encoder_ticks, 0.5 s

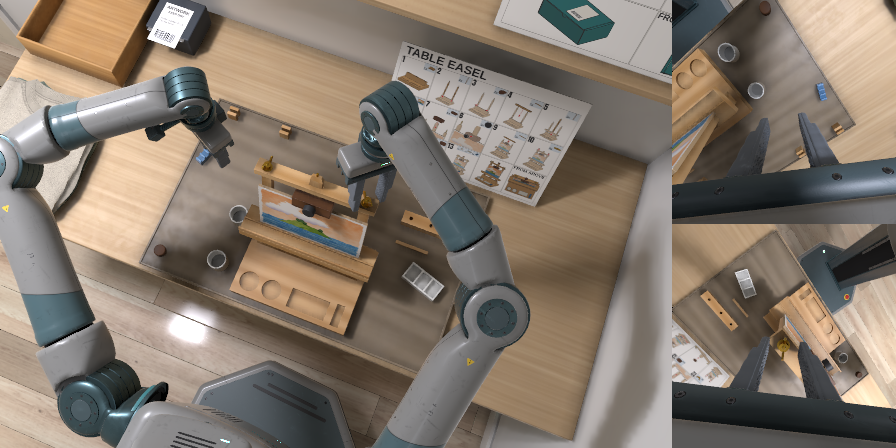R joints 113 11 -83 68 -61 114 -164, 593 -28 357, -21 -1 -98, -74 66 15, 44. L joints 117 50 -102 100 108 -95 -154, 589 313 237, 0 0 -100, 41 91 0, 44. Torso joints 613. Camera 235 -135 1455, 25 12 -96, 43 -90 0
3332,2171,1102,2819,1350,3350,185,44,3374,2614,886,3189,3277,965,290,44,613

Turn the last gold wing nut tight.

3335,2171,1096,2818,1354,3347,178,0,3374,2614,886,3190,3276,966,291,44,614
